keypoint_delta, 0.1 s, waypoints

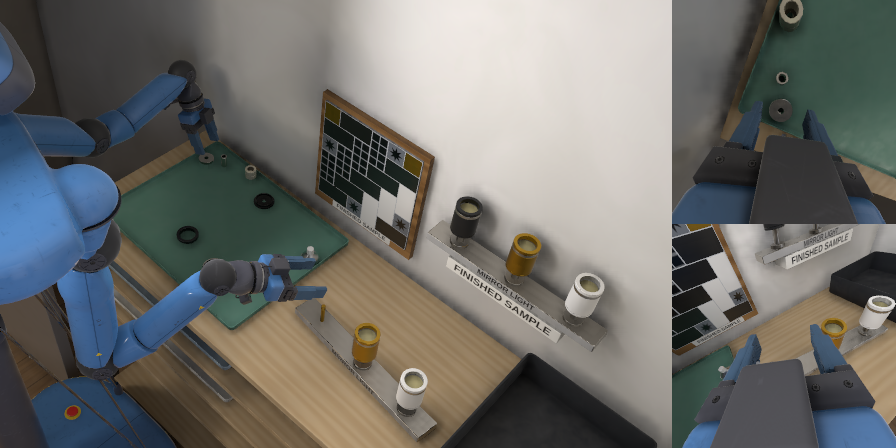R 53 1340 1088, 90 32 31, 32 0 -95, 72. L -256 1503 1693, 26 95 -14, -47 0 -88, 60. Base. Camera 1573, 5 73 68, 100 -8 0

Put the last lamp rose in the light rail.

R500500500500503500500503500 L500520500500500500500500500 B500500500
